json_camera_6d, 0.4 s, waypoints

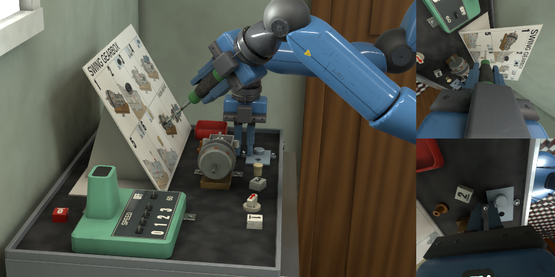R 82 24 1581, -2 94 35, 99 5 -9, 16. L -5 -92 1267, -59 46 66, -51 -85 13, 30. Base. Camera 596, 2 -94 -35
{"right": {"position": [0.082, 0.024, 1.581], "rotation": [0.105, -0.348, 0.932, 0.994, 0.051, -0.093], "gripper": 0.016}, "left": {"position": [-0.005, -0.092, 1.267], "rotation": [-0.618, 0.265, -0.740, -0.515, -0.848, 0.126], "gripper": 0.030}, "base": [0.000, 0.000, 0.000]}

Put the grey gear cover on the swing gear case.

{"right": {"position": [0.083, 0.008, 1.575], "rotation": [0.131, -0.346, 0.929, 0.991, 0.061, -0.117], "gripper": 0.016}, "left": {"position": [-0.005, -0.092, 1.267], "rotation": [-0.618, 0.265, -0.740, -0.514, -0.849, 0.125], "gripper": 0.000}, "base": [0.000, 0.000, 0.000]}
